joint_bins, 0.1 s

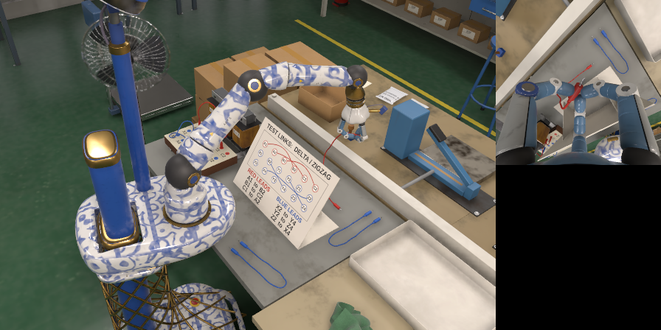R joints -25 47 -46 58 34 76 131, 674 36 312, 16 -1 -99, -80 -59 -13, 10, tips 0 -15 132, 9 7 131, -8 8 131. Torso joints 585. Base. Camera -105 -1148 1359, 24 72 -65, 95 -30 1

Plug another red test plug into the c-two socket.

125 118 127 132 124 124 116 0 128 128 128 128 128 128 128 128 128 128 128 128 128
